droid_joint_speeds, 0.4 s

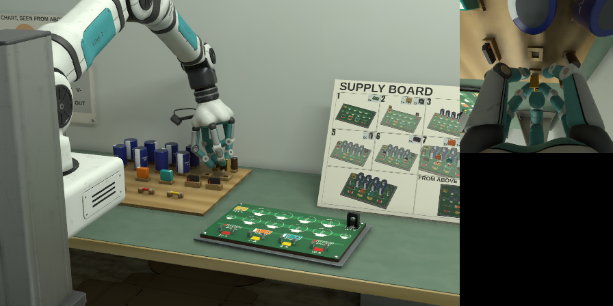R joints 0 61 62 -17 61 62, 740 -59 59, -4 -25 -97, 60 -78 18, 26, tips 0 -31 146, 30 -10 147, 7 10 147, 13 -17 94, -12 -4 147. Torso joints 702. Base. Camera -863 -683 607, 89 34 -30, 35 -94 -1

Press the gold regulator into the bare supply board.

[-0.01, -0.03, 0.12, -0.07, -0.15, 0.06, 0.84, 0.000, 0.000, 0.000, 0.000, 0.000, 0.000, 0.000, 0.000, 0.000, 0.000, 0.000, 0.000, 0.000, 0.000, 0.000, 0.000, 0.000, 0.000, 0.000]
